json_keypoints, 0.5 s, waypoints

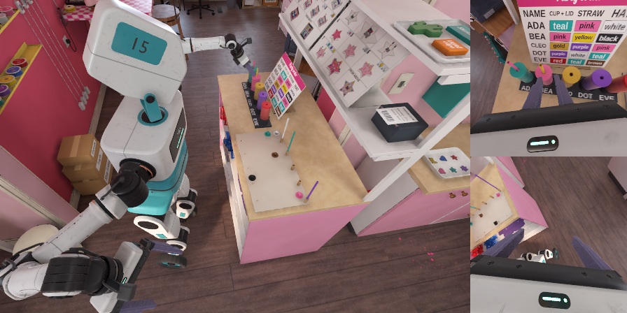R 210 -466 1191, 42 19 -89, -33 -88 -34, 128. L 403 710 1052, 50 28 -82, 48 -88 0, 30. Base. Camera 378 -573 1878, -2 61 -80, 100 9 4
{"right": {"points": [159.7, -488.4, 1297.9, 234.8, -400.9, 1216.8, 185.8, -531.0, 1166.0]}, "left": {"points": [342.7, 677.2, 1150.5, 415.4, 688.2, 1052.3, 391.1, 732.3, 1052.2]}, "base": [0.0, 0.0, 0.000]}

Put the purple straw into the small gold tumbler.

{"right": {"points": [160.0, -488.5, 1297.8, 235.1, -400.9, 1216.7, 186.1, -531.0, 1165.9]}, "left": {"points": [360.7, 560.8, 1149.5, 431.9, 544.5, 1051.0, 425.3, 594.5, 1050.9]}, "base": [0.1, 0.1, 0.000]}
